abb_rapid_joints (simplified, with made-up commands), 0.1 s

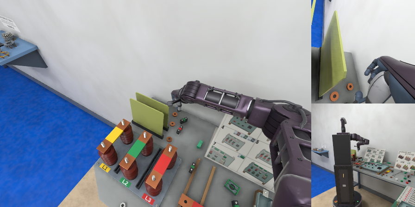R joints 63 46 -81 92 41 -55 53, 573 -175 161, 0 0 -100, 100 9 0, 24, tips 13 14 90, 14 65 91, 5 36 63, -8 34 56, -18 33 50. Torso joints 807. Base. Head -9 49. Camera 128 -15 705, 65 -10 -75, -15 -99 0
MoveAbsJ [62.6,45.5,-80.6,92.2,41.2,-54.8,53.4], v10, fine, tool0;
g_MoveTo 23.8;
Set_thumb [13.3,14.1,90.3];
Set_index [13.6,64.6,90.9];
Set_middle [5.3,36.5,62.8];
Set_ring [-8.2,33.8,55.5];
Set_little [-17.9,33.0,50.4];
Set_torso [807.1];
Set_base [0.0,0.0,0.0];
Set_head [-8.6,48.8];

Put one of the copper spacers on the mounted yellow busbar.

MoveAbsJ [58.7,43.6,-81.0,87.7,37.8,-50.6,54.0], v200, fine, tool0;
g_MoveTo 24.0;
Set_thumb [13.2,14.8,90.3];
Set_index [13.7,64.7,90.9];
Set_middle [5.4,36.5,62.9];
Set_ring [-8.3,33.8,54.8];
Set_little [-17.7,33.0,50.5];
Set_base [-0.2,-0.1,0.0];
